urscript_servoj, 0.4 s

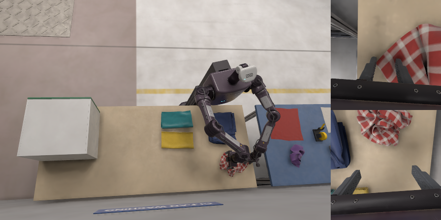R joints 111 12 -124 71 -68 28 75, 585 -102 1062, 0 0 -100, 96 -28 0, 109. L joints 80 18 -126 52 -35 5 119, 665 170 836, 33 -10 -94, -28 -96 0, 40. Torso joints 829. Base. Camera 544 -795 2686, -29 19 -94, 28 95 10
servoj([1.9305, 0.2148, -2.1690, 1.2436, -1.1841, 0.4896, 1.3007]) # right
rq_move(3) # right
servoj([1.3954, 0.3087, -2.1911, 0.9144, -0.6040, 0.0797, 2.0776]) # left
rq_move(163) # left
set_torso([0.829])
set_base([0.000, 0.000, 0.0000])

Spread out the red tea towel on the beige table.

servoj([1.9306, 0.2146, -2.1695, 1.2425, -1.1842, 0.4901, 1.2999]) # right
servoj([1.3935, 0.3083, -2.1902, 0.9171, -0.6034, 0.0763, 2.0789]) # left
rq_move(197) # left
set_base([0.000, 0.000, 0.0003])
